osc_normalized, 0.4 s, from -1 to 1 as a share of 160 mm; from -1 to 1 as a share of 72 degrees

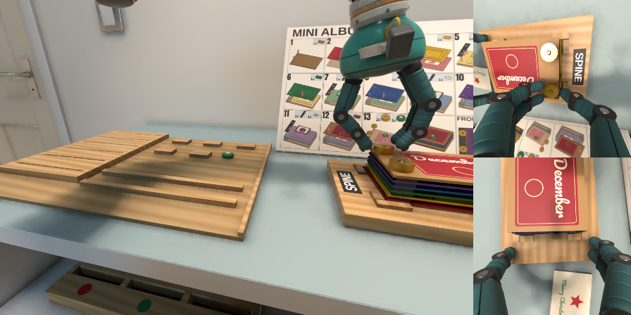R 554 -149 896, -7 37 -93, 97 25 3, 114, tips 0 -67 146, 12 65 147, -12 65 146. L 541 15 936, 4 -23 -97, -15 96 -23, 24, tips 0 21 145, 12 -20 146, -12 -20 146. Base. Head 30 21. Camera 184 47 1019, 81 47 -36, 50 -87 0

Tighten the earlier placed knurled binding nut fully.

[0.000, 0.000, 0.000, 0.000, 0.000, 0.000, -0.79, 0.000, 0.000, 0.000, 0.000, 0.000, 0.000, 0.000, 0.000, 0.000, 0.004, 0.001, -0.008, -0.002, -0.003, 0.133, 0.52, 0.000, -0.016, -0.002, 0.000, 0.009, 0.005, 0.000, 0.013, 0.005, 0.000, 0.000, 0.000, 0.000, 0.000]
